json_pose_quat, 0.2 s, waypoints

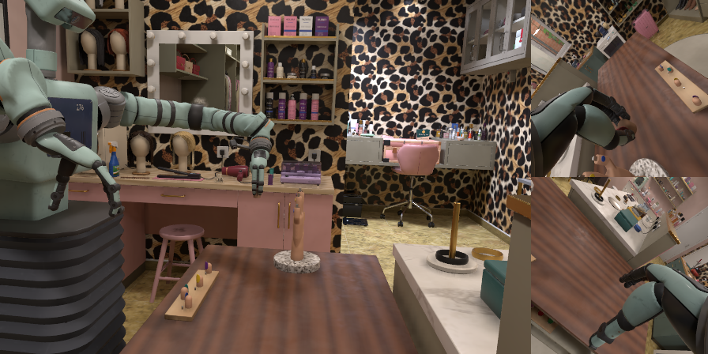R 324 -366 292, 0 0 -100, 100 0 0, 81, tips 13 -10 103, 18 89 104, 3 90 105. L 514 176 226, 1 -6 -100, -23 97 -7, 13, tips 13 -25 104, 20 -50 105, 5 -51 105. Base. Camera 669 -958 443, -11 98 -15, 99 12 3
{"right": {"position": [0.324, -0.366, 0.292], "rotation": [0.002, -0.707, -0.707, 0.000], "gripper": 0.081, "thumb": [0.013, -0.010, 0.103], "index": [0.018, 0.089, 0.104], "middle": [0.003, 0.090, 0.105]}, "left": {"position": [0.514, 0.176, 0.226], "rotation": [0.004, -0.118, 0.992, -0.033], "gripper": 0.013, "thumb": [0.013, -0.025, 0.104], "index": [0.020, -0.050, 0.105], "middle": [0.005, -0.051, 0.105]}, "base": [0.000, 0.000, 0.000]}

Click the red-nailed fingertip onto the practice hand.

{"right": {"position": [0.324, -0.366, 0.291]}, "left": {"position": [0.585, 0.255, 0.286], "rotation": [0.017, -0.533, 0.845, -0.029], "gripper": 0.000, "thumb": [0.014, -0.036, 0.101], "index": [0.019, -0.044, 0.103], "middle": [0.005, -0.045, 0.103]}}
